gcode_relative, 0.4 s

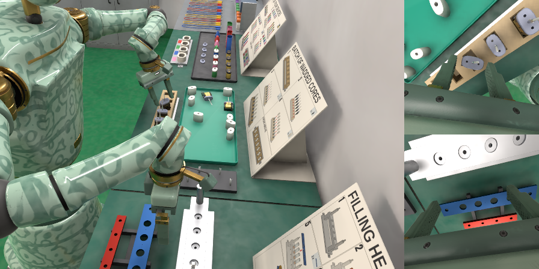R 508 -355 100, 0 0 -100, 0 -100 0, 110. L 416 161 84, 28 3 -96, -77 -59 -24, 48. Base. Camera 581 -816 678, -2 80 -60, 100 6 5

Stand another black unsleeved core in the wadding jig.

T2 G91 G1 X1.8 Y-0.1 Z-6.1
